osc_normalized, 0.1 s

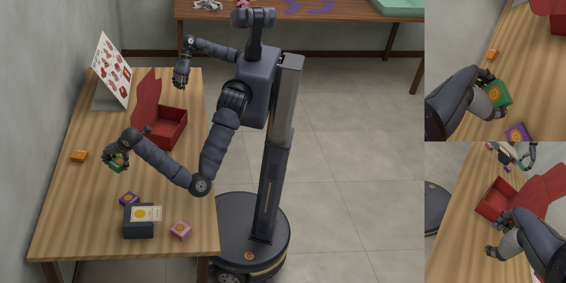R 433 -248 925, 0 2 -100, -2 100 2, 43, tips 15 17 124, 21 76 125, 4 76 125, -13 77 122, -28 78 110. L 478 408 915, 1 2 -100, -92 38 0, 55, tips 16 -10 124, 22 -80 125, 4 -80 125, -13 -80 121, -27 -77 109. Base. Camera -214 1536 2069, 20 -75 -62, -96 -29 4

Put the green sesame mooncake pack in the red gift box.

[0.000, 0.000, 0.000, 0.000, 0.000, 0.000, 0.09, 0.000, 0.000, 0.000, 0.000, 0.000, 0.000, 0.000, 0.000, 0.000, 0.000, 0.000, 0.000, 0.000, 0.000, 0.000, -0.019, -0.148, 0.004, -0.002, -0.002, -0.095, 0.17, 0.000, 0.000, 0.000, 0.000, 0.000, 0.000, 0.000, 0.000, 0.000, 0.000, 0.000, 0.000, 0.000, 0.000, 0.000, 0.000, 0.000, 0.000]
